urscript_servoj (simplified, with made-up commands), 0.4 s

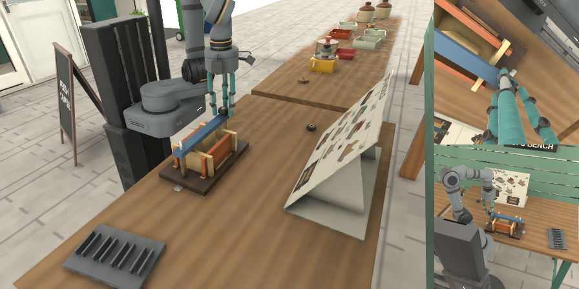R joints -53 87 -11 124 -22 79 44, 330 9 137, 1 0 -100, -98 19 -1, 45. Torso joints 674. Base. Camera 745 -683 546, -45 69 -56, 85 52 -4
servoj([-0.9274, 1.5235, -0.1862, 2.1558, -0.3838, 1.3775, 0.7715])
rq_move(165)
set_torso([0.674])
set_base([0.000, 0.000, 0.0000])

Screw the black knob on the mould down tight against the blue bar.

servoj([-0.9004, 1.4881, -0.2010, 2.1693, -0.3885, 1.3762, -0.0445])
